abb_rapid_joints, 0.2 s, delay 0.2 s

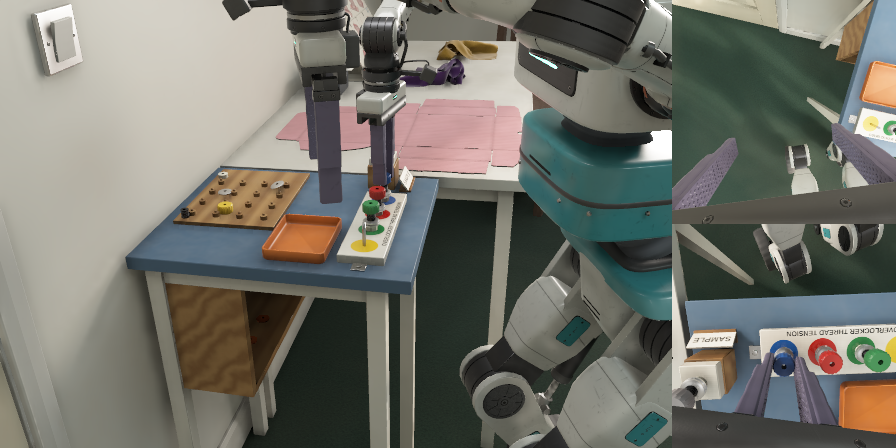R joints 110 64 -116 132 -89 78 97, 334 -250 69, 0 0 -100, 52 85 0, 28. L joints 118 33 -99 87 -67 98 -126, 481 166 258, 0 0 -100, 0 -100 0, 128. Torso joints 281. Base. Camera 544 917 561, -9 -89 -45, -99 12 -4
T_ROB_R: MoveAbsJ [110.0,63.5,-116.3,131.8,-88.7,77.9,97.3], vmax, fine, tool0;
T_ROB_R: g_MoveTo 28.2;
T_ROB_L: MoveAbsJ [117.5,33.1,-98.5,87.1,-67.4,97.9,-126.2], vmax, fine, tool0;
T_ROB_L: g_MoveTo 128.0;
Set_torso [281.0];
Set_base [0.0,0.0,0.0];

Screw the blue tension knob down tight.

T_ROB_R: MoveAbsJ [110.7,63.7,-116.7,131.8,-88.4,77.8,147.3], vmax, fine, tool0;
T_ROB_R: g_MoveTo 20.3;
T_ROB_L: MoveAbsJ [117.6,33.0,-98.5,86.9,-67.3,98.1,-126.2], vmax, fine, tool0;
Set_torso [279.1];
